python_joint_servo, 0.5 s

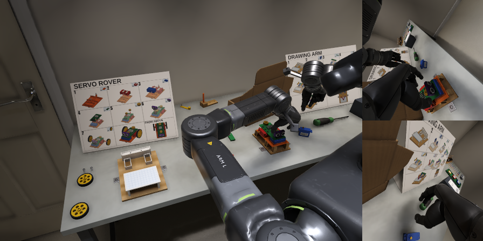R joints 128 77 -122 110 61 -100 108, 428 -500 110, 0 0 -100, 19 -98 0, 36, tips 15 22 124, 24 72 125, 6 72 125, -10 40 66, -22 39 60. L joints 96 -11 -88 83 79 -51 -16, 386 -281 104, 34 -11 -93, 27 96 -2, 38, tips 15 -11 124, 15 -83 125, 6 -44 74, -9 -39 65, -22 -40 59. Torso joints 224. Base. Camera -22 424 667, 70 -42 -57, -54 -84 -4
right.servo_j([2.237, 1.339, -2.121, 1.929, 1.071, -1.749, 1.888])
right.gripper.move(0.036)
right.move_thumb(0.015, 0.022, 0.124)
right.move_index(0.024, 0.072, 0.125)
right.move_middle(0.006, 0.072, 0.125)
right.move_ring(-0.010, 0.040, 0.066)
right.move_little(-0.022, 0.039, 0.060)
left.servo_j([1.677, -0.185, -1.532, 1.448, 1.372, -0.885, -0.271])
left.gripper.move(0.038)
left.move_thumb(0.015, -0.011, 0.124)
left.move_index(0.015, -0.083, 0.125)
left.move_middle(0.006, -0.044, 0.074)
left.move_ring(-0.009, -0.039, 0.065)
left.move_little(-0.022, -0.040, 0.059)
torso.move(0.224)
base.move(0.000, 0.000, 0.000)

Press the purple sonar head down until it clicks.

right.servo_j([2.237, 1.339, -2.121, 1.928, 1.071, -1.749, 1.887])
right.move_thumb(0.019, 0.024, 0.124)
right.move_index(0.024, 0.077, 0.126)
left.servo_j([1.691, -0.187, -1.515, 1.445, 1.387, -0.902, -0.275])
left.move_thumb(0.015, -0.010, 0.124)
left.move_ring(-0.010, -0.040, 0.066)
left.move_little(-0.021, -0.039, 0.059)
